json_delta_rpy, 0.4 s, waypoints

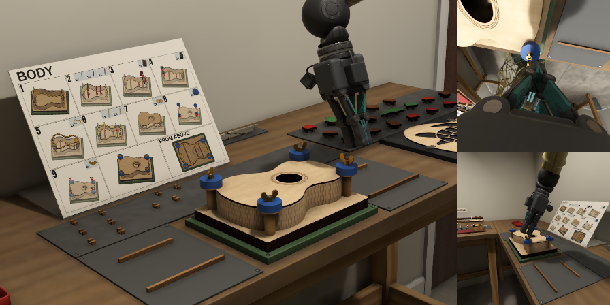R 476 -203 1022, -36 13 -93, -35 -94 0, 0. Base. Camera -67 938 1437, 56 -76 -33, -82 -58 -4

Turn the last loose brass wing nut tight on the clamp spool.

{"arm": {"position": {"x": -6.8, "y": -1.8, "z": -10.6}, "rotation": {"roll": 2.4, "pitch": 5.6, "yaw": 0.2}}, "base": {"forward": -0.1, "left": 0.0, "turn_left": 0.0}}
